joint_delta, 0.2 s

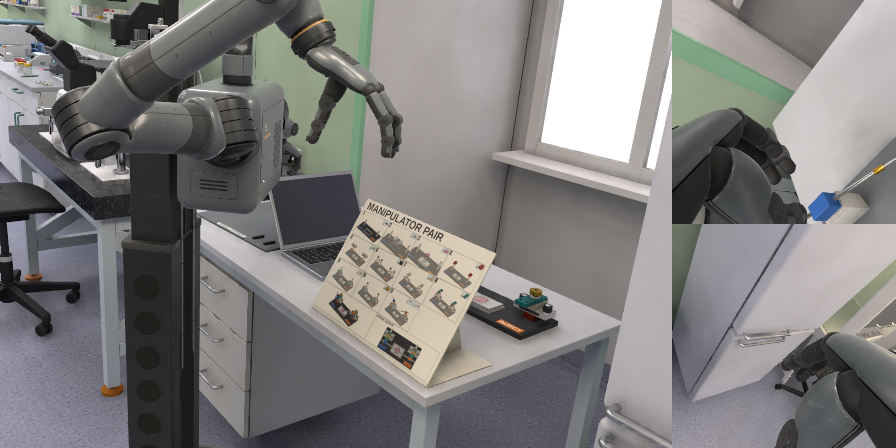R joints 110 141 -76 112 -74 89 -172, 338 -448 531, 0 1 -100, 98 -19 0, 96, tips 17 -13 122, 29 106 123, 6 107 125, -18 107 121. L joints -48 56 49 59 72 -40 -28, -5 910 131, -24 23 -94, -70 -71 0, 29, tips 17 -24 124, 26 -69 125, 6 -69 124, -13 -40 67. Torso joints 680. Base. Camera 418 -1409 715, -9 95 -31, 99 12 7

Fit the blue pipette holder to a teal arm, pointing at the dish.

R500500500500500500499500t500500500i500500500m500500500r500500500 L510492485487481517512499t500500500i500500500m500500500r500500500 B500500500
